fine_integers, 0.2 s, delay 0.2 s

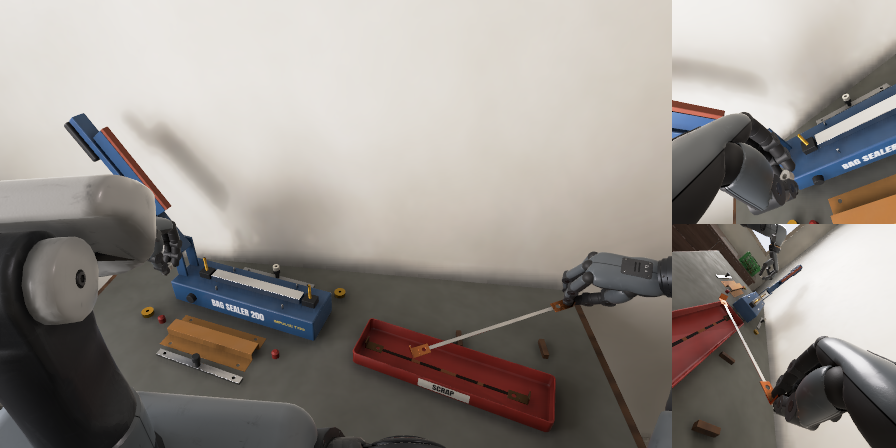R 493 -543 151, 39 25 -88, 28 88 38, 0, tips 16 43 122, 24 54 125, 6 50 123, -14 43 57. L 518 220 162, 4 0 -100, -100 6 -4, 8, tips 17 -34 123, 25 -59 125, 6 -59 124, -13 -41 61. Camera -93 -185 673, 83 9 -55, 10 -99 -2
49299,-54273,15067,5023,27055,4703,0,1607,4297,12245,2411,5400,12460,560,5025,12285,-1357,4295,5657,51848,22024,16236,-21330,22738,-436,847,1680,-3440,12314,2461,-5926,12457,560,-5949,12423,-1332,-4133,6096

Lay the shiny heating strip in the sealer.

49379,-53193,15182,5276,27028,4700,0,1901,5290,11868,2316,4545,12133,560,4814,12141,-1348,4304,5659,51815,22026,16239,-21338,22732,-437,0,1706,-3775,12183,2456,-5778,12461,560,-5717,12409,-1343,-4109,6039
